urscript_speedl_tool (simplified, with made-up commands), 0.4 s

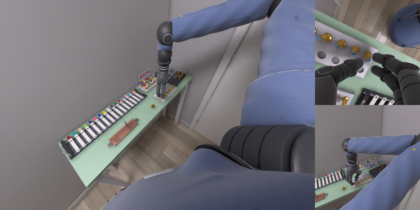R 31 511 532, -2 100 -8, -27 -8 -96, 17, tips 0 -21 177, 15 19 178, -15 19 178. Base. Camera 572, 0 77 64, 100 0 0

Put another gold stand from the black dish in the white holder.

speedl(in_tool([0.031, -0.155, -0.078, -0.02, -0.13, 0.32]), a=5)
rq_move(225)
set_thumb([0.000, 0.000, 0.000])
set_index([0.000, 0.000, 0.000])
set_middle([0.000, 0.000, 0.000])
set_base([0.000, 0.000, 0.000])
